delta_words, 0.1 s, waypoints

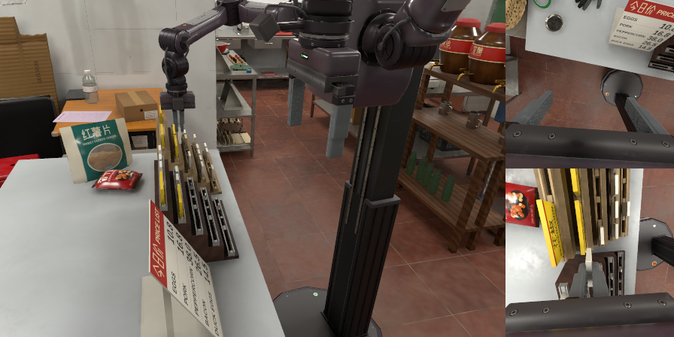R -235 469 1201, 0 100 0, 97 0 23, 7. L 93 196 503, 0 100 0, -34 0 94, 110. Base. Camera 743, 2 46 89, 100 -3 0

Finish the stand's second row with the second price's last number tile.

R right 2 down 4 near 73 tipaway 0 close 7 L right 1 tipaway 0 B500500500
